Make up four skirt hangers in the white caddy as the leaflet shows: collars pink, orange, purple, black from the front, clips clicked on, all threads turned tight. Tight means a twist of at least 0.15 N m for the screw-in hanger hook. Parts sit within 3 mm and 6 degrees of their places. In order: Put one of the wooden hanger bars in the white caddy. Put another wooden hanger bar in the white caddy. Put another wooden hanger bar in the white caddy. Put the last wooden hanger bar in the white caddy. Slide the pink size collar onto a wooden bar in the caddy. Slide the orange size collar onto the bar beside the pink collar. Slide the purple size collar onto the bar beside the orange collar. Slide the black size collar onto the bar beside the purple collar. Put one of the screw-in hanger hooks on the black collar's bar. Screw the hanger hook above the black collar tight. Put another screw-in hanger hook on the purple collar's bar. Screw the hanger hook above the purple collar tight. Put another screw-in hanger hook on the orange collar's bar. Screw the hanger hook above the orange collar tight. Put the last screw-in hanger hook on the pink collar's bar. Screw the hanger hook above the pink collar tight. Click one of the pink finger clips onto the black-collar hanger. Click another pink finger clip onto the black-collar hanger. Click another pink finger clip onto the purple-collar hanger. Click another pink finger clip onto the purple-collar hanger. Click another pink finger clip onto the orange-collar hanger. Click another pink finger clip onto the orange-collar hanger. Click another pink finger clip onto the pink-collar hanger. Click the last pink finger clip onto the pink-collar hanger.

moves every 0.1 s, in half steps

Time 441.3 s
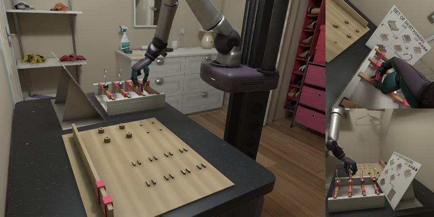C522 R474588551498600502411500455014t515531624i524560625m507560626r490543556l478542551e513466515

R502546500
R502546500
R502538502
R500526502
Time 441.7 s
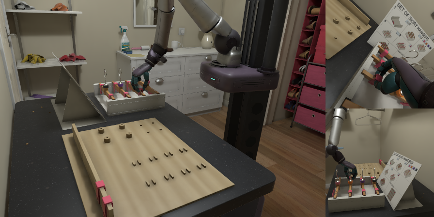C522 R474596551498600502411499455014t515531624i524560625m506560626r490543556l478542551e508472517

R500518502
R502510498
R504506496
R502506498
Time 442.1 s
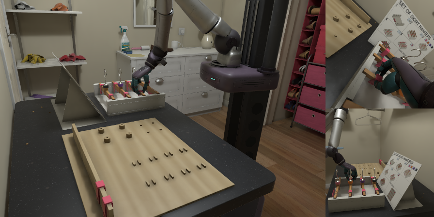C522 R474598551498600502411499455014t515531624i524560625m506560626r490543556l478542551e506474517

R502510500
R502516500
R502520500
R502520500
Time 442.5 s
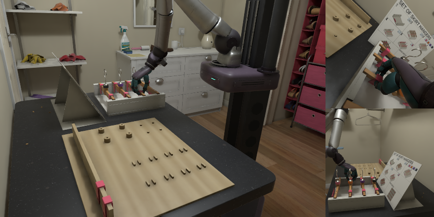C522 R474599551497600502411499455014t515530624i524559625m506559625r490543556l478542551e506475518

hold
R502506500
R502496500
R502490500
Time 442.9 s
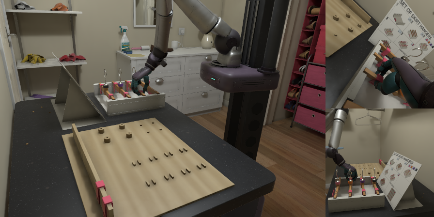C522 R474599551498600502411499455014t515530624i524560625m506560625r490543556l478542551e505475518

R502486500
R502486500
hold
hold
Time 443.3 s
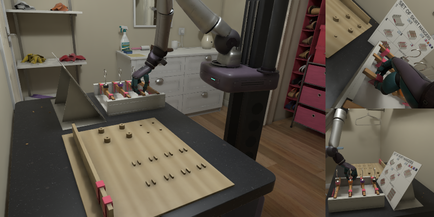C522 R474598551498600503411499455015t515530624i524560625m506560626r490543556l478542551e507474517

hold
R502502500t502514496i499494498m500494497
Rt501505499i500498499m500498499
R502482500t500499500i500501500m500501500e510490491
R502454492t500497500i500503500m500503500e531468482
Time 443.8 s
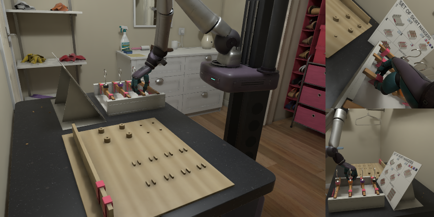C522 R474598551498600502411499455017t515529624i524561625m506561626r490543556l478542551e507473517

R500436464t500495500i500505500m500505500
R496434428t500491500i500510500m500511499r500498504l500499504
R494448388t500495500l500499503
R493460360m500506499r500498507l501498506
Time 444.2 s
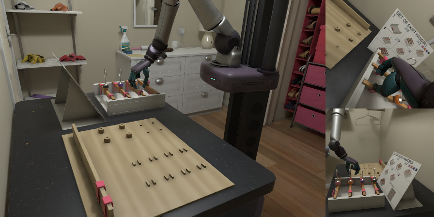C522 R473587541498600502411499455033t515522624i524570625m506570625r490541559l478541553e517464510

R492472342500500496500m500501500r500500504l500500503
R491480334r500500502l500500503
R491486334502498492500r500500502l500500502
R489490334503498490500
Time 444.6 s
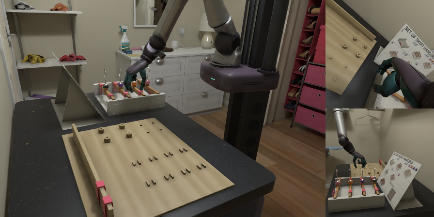C522 R472584514500600503411501455035t515522624i524571625m506571625r490541563l478540557e531457499

R487492334505498488500
R489494334505500488500r500500502l500500501
R489494336505500490500e528506458
R489496340504500492500e527518436
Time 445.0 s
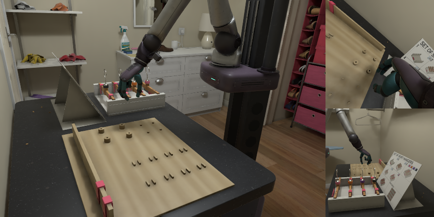C522 R470583486508599506412510454035t515522624i524571625m506571625r490541565l478540559e538456493

R487498340r500499501l501499501e531532412
R489498338e540544396
R491498336496500504500e545548397
R493500336492500508500e545552405
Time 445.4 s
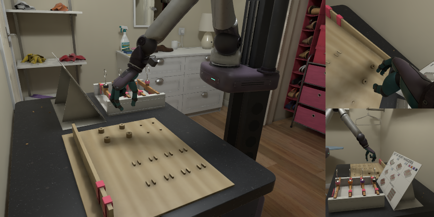C522 R468583458510599507412512454035t515522624i524571625m506571625r490540566l479539560e544462477

R493502336491500515500
R493502338489500519500
R493504336487498521500
R493504338487498521500
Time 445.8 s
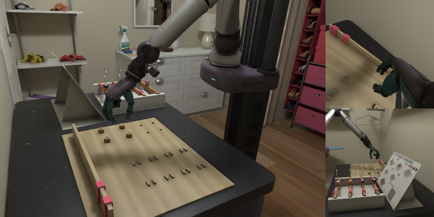C522 R467583430501600502412501453035t515522624i524571625m506571625r490540566l479539560e552472463

R493508336487498519500e557596411
R493510336489500517500e567620406
R493514336491500515500e565642410
R491516338493500510500e548652425
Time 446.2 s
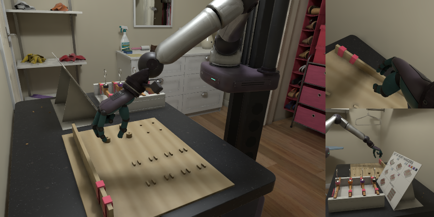C522 R465585402491600496412490453035t515522624i524571625m506571625r490540566l479539560e562490448

R492524346494498508500e529654442
R495532362
R496544396
R498546432
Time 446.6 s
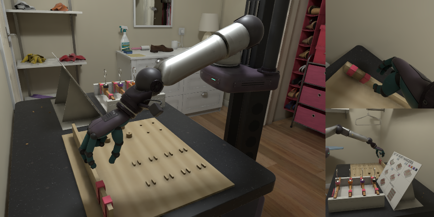C522 R464590377488599494413486452035t515522624i524571625m506571625r490540566l479539560e564514440

R498534468
hold
hold
R500498502
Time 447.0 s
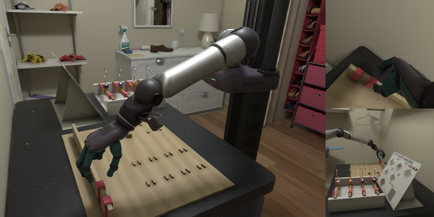C522 R464595373488599493413486452035t515522624i524571625m506571625r490540566l479539560e563520440

hold
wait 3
R500496506
hold
hold
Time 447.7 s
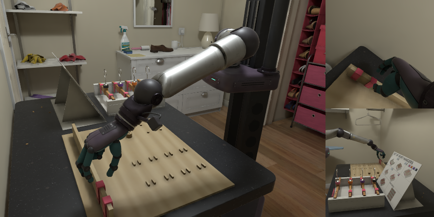C522 R463595373488599493413486453035t515522624i524571625m506571625r491540566l479539560e562520440

hold
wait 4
R500516502
R500534502500502500500
R500548502
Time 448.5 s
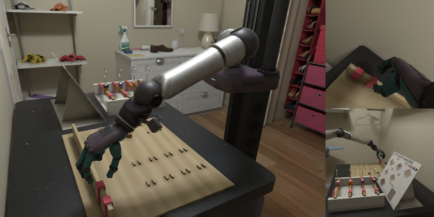C522 R463597373488599493413486453035t515522624i524571625m506571625r490540566l479539560e562522440

R500546502
R500530504
hold
hold
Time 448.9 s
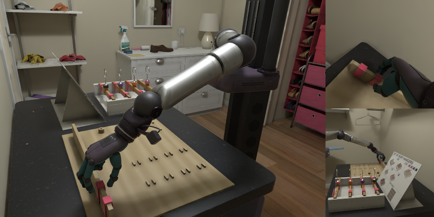C522 R463604373488599494413486453035t515522624i524571625m506571625r491540566l479539560e561526440

R502498502
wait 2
Rt500504500i500496500m500496500
hold
Ri500496500m500495500
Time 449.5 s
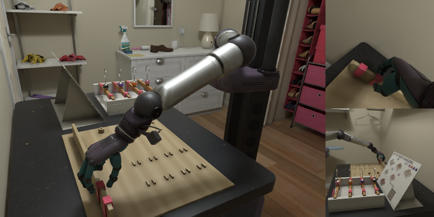C522 R463604373488599494413486453029t515524624i524569625m506568625r490540566l479539560e561526440

Rt500503500i500496500m500495500
Rt500503500i500496500
Ri500496500m500495500
Rt500503500i500496500m500495500
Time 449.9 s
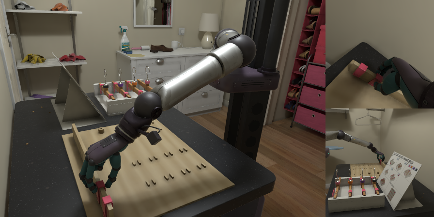C522 R463604373488599494413486453021t515528624i524564625m506563625r490540566l479539560e561526440

Rt500503500i500496500m500495500
Rt500503500i500496500m500501500
Rt501500500i499500500m500499499
Rt501506499i499497499m500495498r500500499l500500499
Rt501512497i499494498m500492497r500500497l500500497
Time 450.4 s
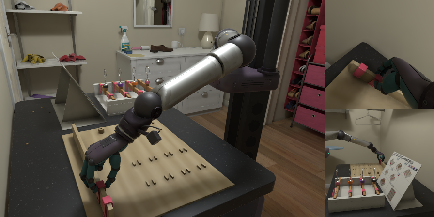C522 R463604373488599494413486453017t515530624i524561625m506561625r491540566l479539559e561526440

Rt501516495i499492497m500491496l501500497
Rr500500497
Rt501516495i499492497m499490496r500500497l501501497
hold
Rr500500497l500500498
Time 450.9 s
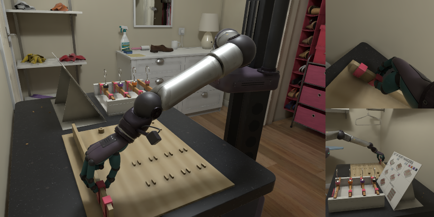C522 R463604373488599494413486453015t515531624i524561625m506561625r491540561l480540555e561526440

Rr499500497l500500498
hold
hold
R502482504r500501498l500501498
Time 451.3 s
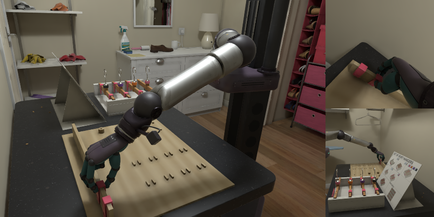C522 R463604373488599494413486453015t515531624i524561625m506561625r490540559l479540553e561526440

R502466504
R502438502
R502416504e512458501
R503384510r500502499l500501499e518436505
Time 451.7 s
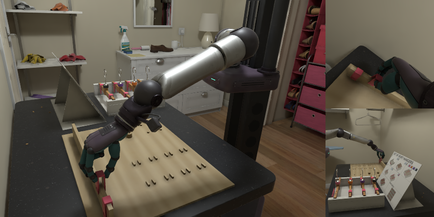C522 R463594373488599493413486453015t515531624i524560625m506560625r490541557l479541551e562521440

R503360522e523418509
R502348544e527398517
R504354568
R505370596
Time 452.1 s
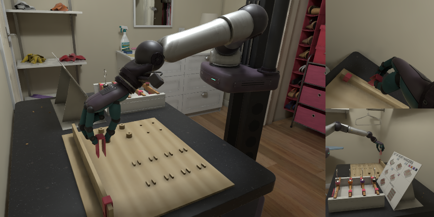C522 R464569381487599493413486453015t515531624i524560625m506560625r490542556l478542550e567504442

R506388620
R507410638e527374559
R510428650e522378569
R510442658e512384577
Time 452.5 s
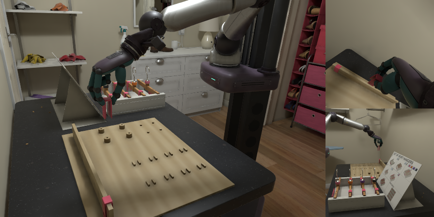C522 R464554403487599493413485453015t515531624i524560625m506560625r490542556l478542550e571482452

R511452662
R509462664
R509470666502502500500
R509476666e484410613
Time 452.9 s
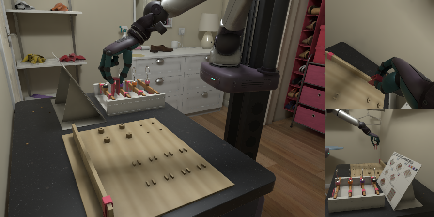C522 R465548431487599493413485454014t515531624i524560625m506560625r490542556l478542550e570462469

R509480666i498493498m500492497r499501500e482420619
R509482666e481428623
R509486668e483438625
R509490668
